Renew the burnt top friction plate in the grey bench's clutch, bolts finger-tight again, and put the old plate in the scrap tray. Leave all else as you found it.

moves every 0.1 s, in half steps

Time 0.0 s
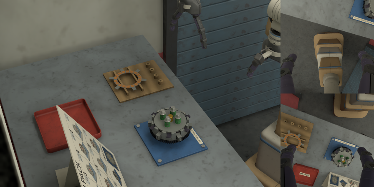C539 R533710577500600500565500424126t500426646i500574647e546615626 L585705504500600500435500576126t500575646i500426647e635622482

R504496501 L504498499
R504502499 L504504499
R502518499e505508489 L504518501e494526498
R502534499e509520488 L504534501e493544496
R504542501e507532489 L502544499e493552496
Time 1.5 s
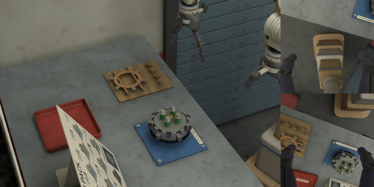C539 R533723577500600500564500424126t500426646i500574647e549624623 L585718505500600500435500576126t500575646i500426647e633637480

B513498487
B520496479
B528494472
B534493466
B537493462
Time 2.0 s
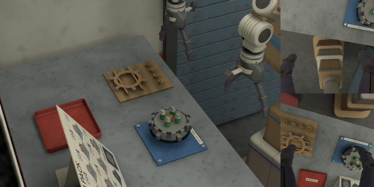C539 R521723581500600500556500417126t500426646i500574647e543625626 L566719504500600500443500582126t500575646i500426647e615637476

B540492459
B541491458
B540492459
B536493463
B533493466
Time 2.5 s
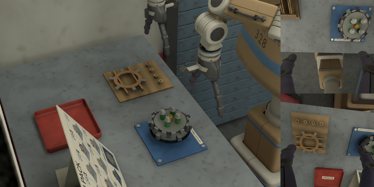C539 R506723591500600500543500410126t500426646i500574647e535624632 L538718508500600500457500590126t500575646i500426647e582637473

B527495473
B519497481
B511498489
hold
hold
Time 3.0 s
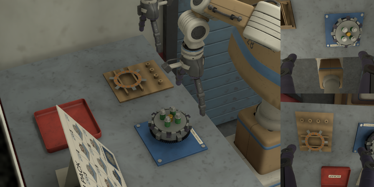C539 R502723595500600500539500408126t500426646i500574647e532624635 L530718510500600500461500592126t500575646i500426647e569637472

hold
hold
L500500498
hold
hold
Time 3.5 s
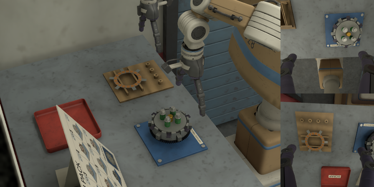C539 R502723594500600500539500408126t500426646i500574647e531624634 L530719510500600500461500592126t500575646i500426647e569637473

hold
Re492510502
Re486518511
R502498500498500500500t500503500i500497500e485524519 L504498498
R493506518474502499500t500512500i500488500e502556584 L511498479e507490486
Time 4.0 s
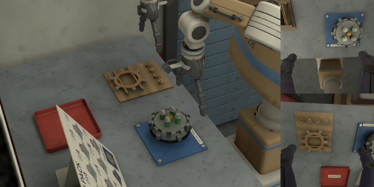C539 R502723594500600499539499408126t500426646i500573647e530628637 L530718510500600500461500592126t500575646i500426647e569637472

R482516539444504499500 L520498459e516484463
R488518535446504499500t500510500i500489500 L520496465
R495514516462506500500t500507499i500490499e530574575 L515496475
R496508504474510499500t500506500i500489500e524548543 L509500478
R496508502478510501500t500506500i500489500e524548537 L509500480
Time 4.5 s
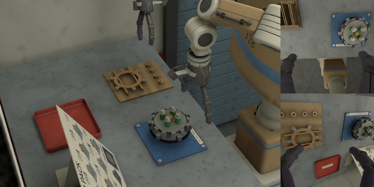C539 R498727600500590457533460414094t500443646i500554647e538650666 L533719502500600500461500592126t500575646i500426647e572635464

R498508506478510501500t500506500i500488500e524562537 L509498484
R498508508476510499500t500507500i500488500e524572537 L509496486
R500508506476508499500t500507500i500488500e523558527 L509498488
R504508496482510501500t500508500i500488500e523534519 L511498479
R514506467496518500500t500508500i500488500e502538508 L518498461
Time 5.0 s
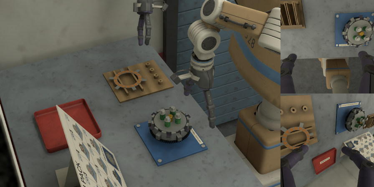C539 R497730599495580441524444421067t500453646i500537647e545665674 L535719497500600500461500592126t500575646i500426647e574635460

R525504443508522498500t500508500i500488500 L524498449
R525500443512522497500t500508500i500488500e441620471 L522498451
R520500451514520499500t500511500i500488500e430604451 L520498457
R516498455514516499500t500512500i500493500e429544445 L520498463
R518498455514516497500t500512500i500494500e436492451 L520498463
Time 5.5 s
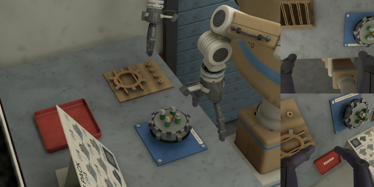C539 R502731585486586452508452412037t500468646i500522647e531686666 L540719485500600500461500592126t500575646i500426647e579634449

R520498455514516497500t500512500i500496500e442462455 L518498463
R520496451514516495500t500509500i500499500e437450443 L518498459
R521496443516520493500t500507498i500487496e428440419 L522496453
R523496437518524493500t500504500i500499500e429426395 L522496457
R525496435518526493500t500508498i500488496e439426385 L513498477
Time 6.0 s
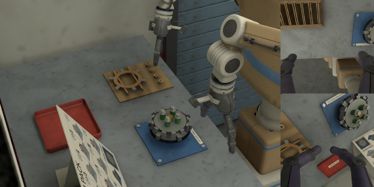C539 R507731570483593468489466407017t500480645i500514645e513671646 L545718474500600500461500592126t500575646i500426647e586634440

R523498437518526491500t500501501i500504502e454436376
R523498437518526489500i500504501e466446379
R525498435516526489500t500498501e482452379
R527498433514524489500e497454388
R527498433513524487500e509454395 L504498500
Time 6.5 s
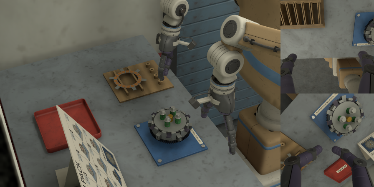C539 R513732552487598487463483409019t500482646i500517646e506655613 L545718474500600500461500592126t500575646i500426647e586634440

R525498433513526485500e517458401
R523502437511526485500e522466413
R521510441509524488500e526476417
R518520449507520488500e521494429
R512532461506516492500e510514447
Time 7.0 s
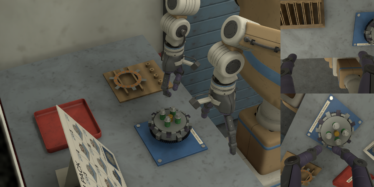C539 R518735537498600499443498418019t500482646i500518647e512647588 L545718473500600500461500592126t500575646i500426647e586634440

R509540480502510496500
R506540494500504498500
R502530500
R502514502
hold
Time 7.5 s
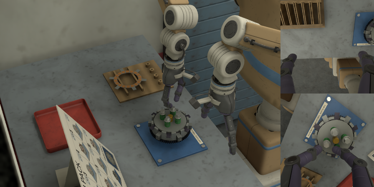C539 R519744534500600500440500420019t500482646i500518647e511653583 L545719473500600500461500592126t500575646i500426647e586634440

hold
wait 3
R502496504 L502496502
hold
R502496502 L502496504
hold
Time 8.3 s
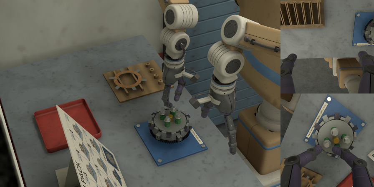C539 R519744535500600500440500420019t500482646i500518647e511653583 L545718474500600500461500592126t500575646i500426647e586634440

hold
R502510504500502500500
R500524504t500505500i500495500
R500528504
R502522502t500505500
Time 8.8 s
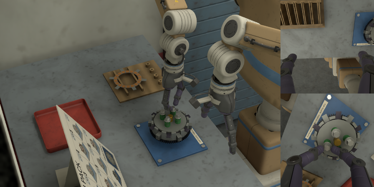C539 R519748535500600500439500421013t500485646i500515647e510656583 L545718474500600500461500592126t500575646i500426647e586634440

R502510502t500505500i500495500
Rt500501500i500495500
R502498502i500498500
Rt500506497i500491496
R502500502500492500500t500513494i500483491
R502498502500450500500t500517492i500477488
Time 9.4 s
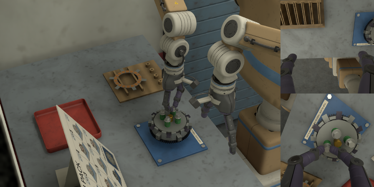C539 R519750535500600500441500419007t500487646i500512646e510657583 L545718474500600500461500592126t500575646i500426647e586634440

R502498502500406500500e508482496
R502498502500388500500
R502496502500382500500
R502496502500384500500e510480494
R502498502500382500500
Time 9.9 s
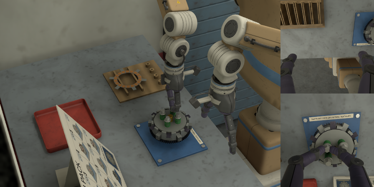C539 R519750535500600500527500404007t500488646i500512646e512652582 L545718474500600500461500592126t500575646i500426647e586634440

R502498502500384500500
R502496502500380500500e514478491
R502496502500382500500
R502496500500384500500
R502496500500384500500e515482487
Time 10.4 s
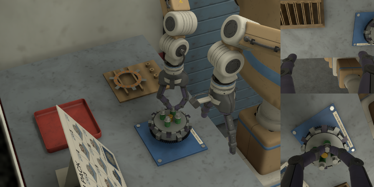C539 R519750535500600500600500494007t500488646i500512646e516647580 L545718474500600500461500592126t500575646i500426647e586634440

R502496500498382502500
R502496500498380502500
R502498500500382500500e504496496
R502498500500384500500e496506500
R502496500498380500500
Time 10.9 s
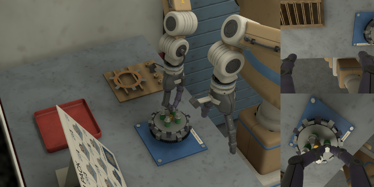C539 R519750535500600500550499587007t500488645i500512647e518644578 L545718474500600500461500592126t500575646i500426647e586634440

R502496502498380500500e498504500
R502498502498380500500t500515493i500476487
R502498502498384500500e500502500
R502496502498384500500
R502496500498382500500e496506500
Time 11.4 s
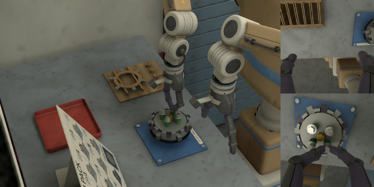C539 R519750535500600500443500582007t500488646i500512647e519643578 L545718474500600500461500592126t500575646i500426647e586634440

R502498502498382500500t500511495i500482491
R502498502498382500500t500504499i500493498e496504502
R502496502500392500500t500499500i500501500
R502498502500432500500t500497500i500503500
Rt500495500i500505500
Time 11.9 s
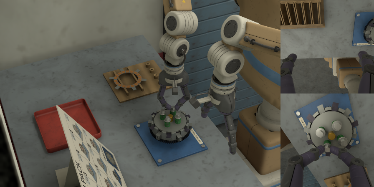C539 R519750535500600500400500501010t500486646i500513647e519642578 L545718474500600500461500592126t500575646i500426647e586634440

R502498502500496500500
Ri500503500
hold
R500498502500510500500
R500498502500550500500t500499500
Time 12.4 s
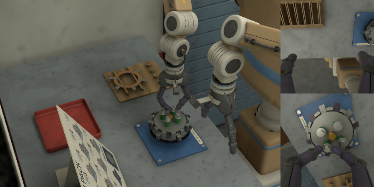C539 R519750535500600500400500502018t500483646i500517647e519643578 L545718474500600500461500592126t500575646i500426647e586634440

R502496502500594500500
R502496502500614500500
R502498502500616500500
R502498502500616500500
R502496502500616500500
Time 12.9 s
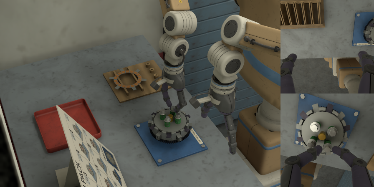C539 R519750535501600500450500586019t500482646i500517647e514648581 L545718474500600500461500592126t500575646i500426647e586634440

R502496502500616500500
R502498502502618502500
R502498502502616500500e494518498
R502498502500618500500
R502498502500618502500
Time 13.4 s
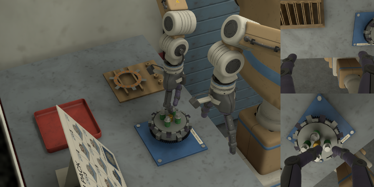C539 R519749535500600500555500584019t500482646i500517647e511653583 L545718474500600500461500592126t500575646i500426647e586634440

R502498502500618500500
R502498500500616500500
R502498502502616500500e496516498
R502498502502616500500e502500496
R502498500500616500500
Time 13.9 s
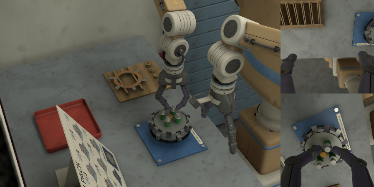C539 R519750535500600500599500487019t500482646i500517647e510658583 L545718474500600500461500592126t500575646i500426647e586634440

R504498502500618500500e500502498
R502498502500616500500e502494498
R502496502500618500500
R502498502500620500500e500500500
R500498502500616500500
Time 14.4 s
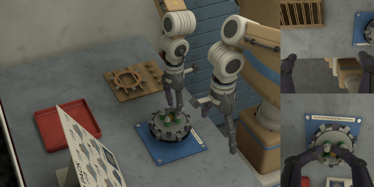C539 R519749535500600500541500409019t500482646i500517647e510658583 L545718474500600500461500592126t500575646i500426647e586634440

R502496502500616500500t500505500i500495500e502496498
R502498502500616500500
R502500502500602500500t500505500i500495500e500510496
R502500502500566500500t500505500i500495500
Rt500503500i500494500
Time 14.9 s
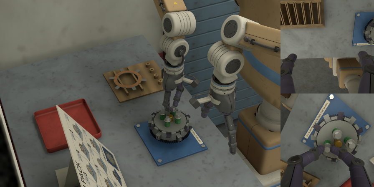C539 R519750535500600500441500419010t500487646i500513647e510659583 L545718474500600500461500592126t500575646i500426647e586634440

Rt500504498i500494497
Rt500509495i500485493
R502498502500492500500t500515492i500477488
R502498502500450500500t500516493i500477488
R502496502500406500500t500516493i500476488
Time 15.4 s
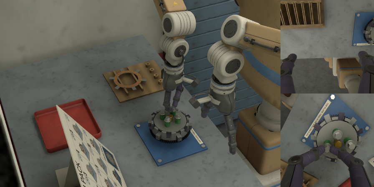C539 R519750535500600500446500416007t500488645i500512647e510658583 L545718474500600500461500592126t500575646i500426647e586634440

R502496502500386500500
R502496502500382500500e510478494
R502496502500382500500
R502496502500382500500
R502496502500384500500e512480491
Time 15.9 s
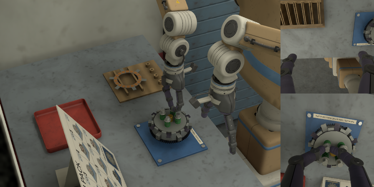C539 R519750535500600500558500418007t500488646i500512647e512653582 L545718474500600500461500592126t500575646i500426647e586634440

R502496502500380500500
R502496502500380500500
R502496502500384500500e514480489
R502496502500384500500
R502496502498382500500
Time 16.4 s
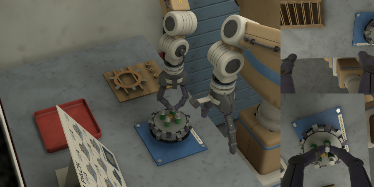C539 R519750535500600500598499517006t500488646i500512647e515647580 L545718474500600500461500592126t500575646i500426647e586634440

R502496502498382500500
R502496502498382502500e517480487
R502496502498382502500e512488491
R502496502500384500500
R502496502500384500500e500502498
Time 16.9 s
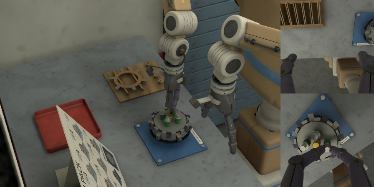C539 R519750535501600500526499596006t500488646i500512647e518643578 L545718474500600500461500592126t500575646i500426647e586634440

R502496502498384500500
R502496502498382500500e498502500
R502496502498380500500
R502496502498384500500e496506502
R502496502498382500500t500511495i500481491
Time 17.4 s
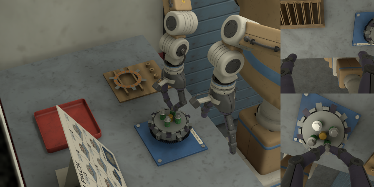C539 R519750535500600500425500566007t500488646i500512647e518643578 L545718474500600500461500592126t500575646i500426647e586634440

R502496502500384500500t500504498i500493497e498504500
R502496500500390500500t500499500i500501500
R502498502500432498500t500497500i500503500
R502498502500476500500t500495500i500505500
Rt500494500i500506500
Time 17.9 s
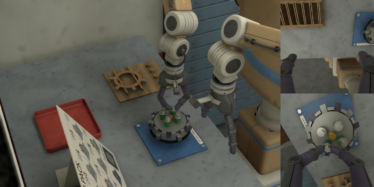C539 R519750535500600500400500497013t500485646i500515647e519643578 L545718474500600500461500592126t500575646i500426647e586634440

Rt500496500i500504500
R500498502500510500500i500502500
R500498502500548500500
R502496502500590500500
R502496502500610500500
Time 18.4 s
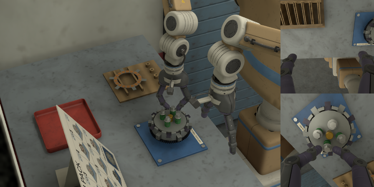C539 R519749535500600501403500523020t500481646i500518647e517644579 L545718474500600500461500592126t500575646i500426647e586634440

R502498502500610500500
R502498502500612500500
R502498502500608502500
R502496502500612502500
R502496502500610500500e492514504
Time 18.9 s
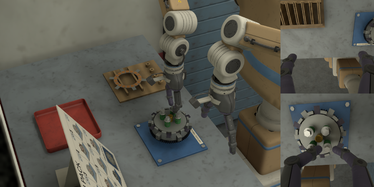C539 R519749535500600500481500598020t500481646i500518647e513650581 L545718474500600500461500592126t500575646i500426647e586634440

R502498502500612500500
R502498502500612500500
R502498502500610500500
R502498502502612500500
R502498502502612500500
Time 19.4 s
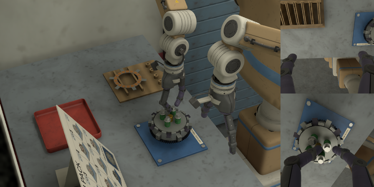C539 R519749535500600500577500563020t500481646i500518647e511655583 L545718474500600500461500592126t500575646i500426647e586634440

R502498502500612500500e494516502
R502498502500610500500
R502498502500610500500e502500496
R502498502502612500500
R502496502502610500500e502500496
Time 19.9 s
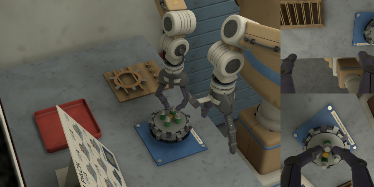C539 R519749535500600500593500464020t500481646i500518647e510658583 L545718474500600500461500592126t500575646i500426647e586634440

R502498502500614500500e502498498
R502498502500610500500
R500498502500612500500e500502498
R502498502500610500500
R502496502500610500500e502498498
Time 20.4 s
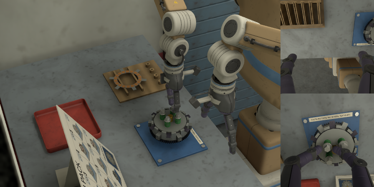C539 R519749535500600500523500403020t500481646i500518647e510658583 L545718474500600500461500592126t500575646i500426647e586634440

R502498502500608500500t500505500i500494499e502494500
R502498502500594500500
R502498502500578500500i500494500
R502500502500546500500t500505500i500495500
R502498502500514500500t500505500i500498500
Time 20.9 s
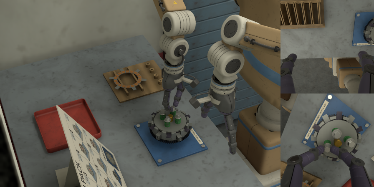C539 R519749535500600500439500421010t500486646i500513647e509659583 L545718474500600500461500592126t500575646i500426647e586634440

Rt500501500
Rt500505497i500490495
R502498500500492502500t500511494i500480491
R502498500500450500500t500515492i500475487
R502496502500406500500i500476488e506482498
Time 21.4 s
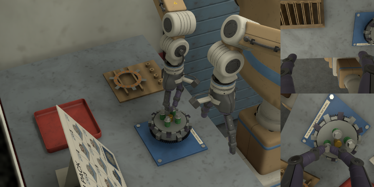C539 R519750535500600500451500413007t500488645i500512646e510659583 L545718474500600500461500592126t500575646i500426647e586634440

R502496502500386500500t500515493
R502496502500384500500
R502496502500380500500e508480496
R502496502500382500500
R502496502500380500500e512478491
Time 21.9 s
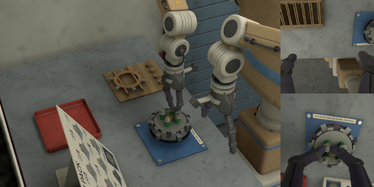C539 R519749535500600500556500417007t500488645i500512646e512653582 L545718474500600500461500592126t500575646i500426647e586634440

R502496502500382500500
R502496502500384500500
R502496502500384500500e514480491
R502496502500382500500
R502496502498382502500
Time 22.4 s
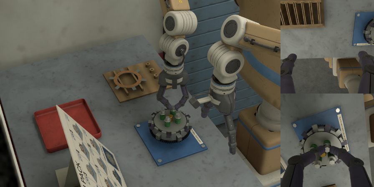C539 R519749535500600500599499516007t500488645i500512646e515647580 L545718474500600500461500592126t500575646i500426647e586634440

R502496502498384500500e514480491
R502496502500382500500
R502496500500384502500
R502496500498384500500e504498496
R502496502498382500500e498502502
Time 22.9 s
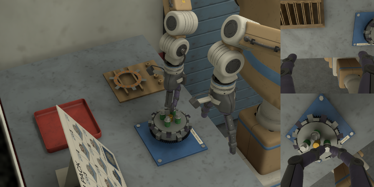C539 R519749535500600501529499596007t500488645i500512646e518643578 L545718474500600500461500592126t500575646i500426647e586634440

R502496502498382500500e498504500
R502496500498382500500
R502496500498384500500e500500500
R502496502498382500500e494508502
R502496502498384500500t500511495i500482491
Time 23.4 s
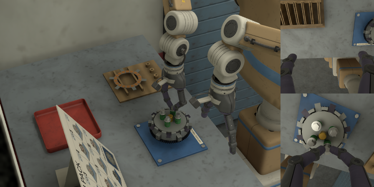C539 R519749535500600500427500568007t500488645i500512647e518643578 L545718474500600500461500592126t500575646i500426647e586634440

R502496502500384500500t500504499i500494498e498504500
R502496500500392500500t500499500i500501500
R502498502500432498500t500497500i500503500
R502498502500478500500t500496500i500505500
hold
